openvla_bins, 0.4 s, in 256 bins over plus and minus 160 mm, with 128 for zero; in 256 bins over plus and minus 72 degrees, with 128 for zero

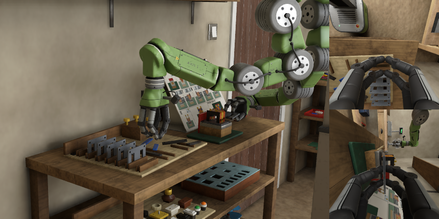R 280 14 2003, -60 26 -76, -4 -95 -30, 0, tips 18 -6 145, 18 8 146, -18 7 146, -18 -7 146. L -33 77 1447, -2 97 23, -60 17 -78, 0, tips 18 9 144, 18 -6 145, -18 -8 144, -18 8 144. Base. Camera 536, 2 -97 -22

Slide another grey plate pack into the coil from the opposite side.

122 131 123 128 128 128 0 128 128 128 128 128 128 128 128 128 128 128 128 128 128 128 128 128 128 0 128 114 121 128 147 116 128 149 116 128 107 116 128 128 128
